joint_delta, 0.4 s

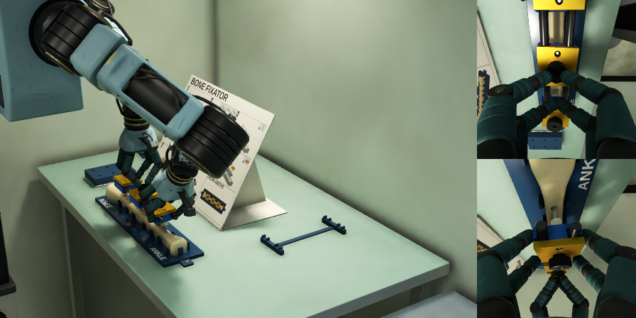R joints 45 47 -93 112 -115 37 63, 299 -26 90, -4 59 -81, -100 0 5, 49, tips 19 -31 131, 19 34 131, -19 29 131, -19 -28 130. L joints 76 31 -116 120 -119 72 -83, 297 90 120, 1 6 -100, -100 0 -1, 8, tips 19 12 129, 19 -13 129, -19 -4 127, -19 6 128. Torso joints 909. Base. Camera -315 -1367 795, 48 79 -37, 85 -52 0

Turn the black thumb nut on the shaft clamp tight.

R503499500499505502496485t500504499i500491499m500500500r500503499 L508476474474500484380492t499479489i500533480m500523484r500476484 T499 B500500500
